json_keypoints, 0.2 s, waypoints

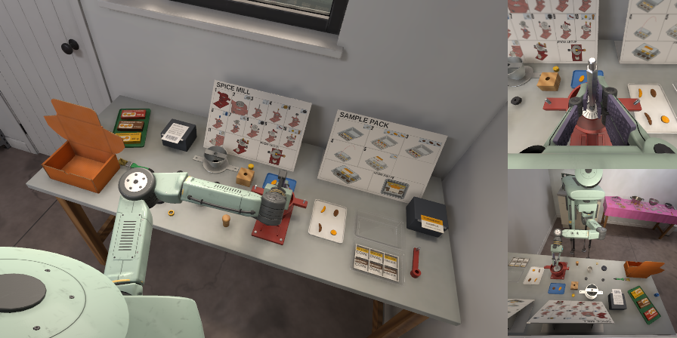R 699 -417 171, 77 -28 -57, -34 -94 0, 11. Base. Camera 38 -222 1004, 66 -9 -74, -6 -100 7
{"arm": {"points": [606.7, -383.3, 239.7, 704.7, -402.3, 171.3, 693.9, -431.9, 171.3]}, "base": [0.0, 0.0, 0.000]}

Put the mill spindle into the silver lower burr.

{"arm": {"points": [606.7, -383.2, 224.7, 702.8, -407.7, 156.3, 695.9, -426.5, 156.3]}}
